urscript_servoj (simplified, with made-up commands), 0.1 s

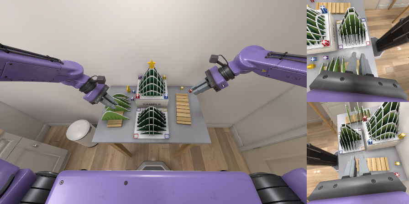R joints 158 53 20 111 1 -69 121, 458 -201 1131, 0 64 -77, 100 0 0, 13. L joints 164 16 -4 119 39 -68 70, 404 198 1080, -13 -54 -83, -95 30 -4, 13. Torso joints 796. Base. Head 0 54. Camera 123 0 1502, 58 0 -81, 1 -100 0
right: servoj([2.7652, 0.9304, 0.3492, 1.9289, 0.0095, -1.2058, 2.1123])
right: rq_move(218)
left: servoj([2.8581, 0.2797, -0.0685, 2.0780, 0.6830, -1.1812, 1.2231])
left: rq_move(219)
set_torso([0.796])
set_base([0.000, 0.000, 0.0000])
set_head([0.0061, 0.9505])

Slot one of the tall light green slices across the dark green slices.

right: servoj([2.7664, 0.9302, 0.3488, 1.9299, 0.0087, -1.2049, 2.1129])
left: servoj([2.9029, 0.3026, -0.1787, 2.1368, 0.7002, -1.0774, 1.2277])
set_base([0.000, 0.000, 0.0002])
set_head([0.0079, 0.9488])
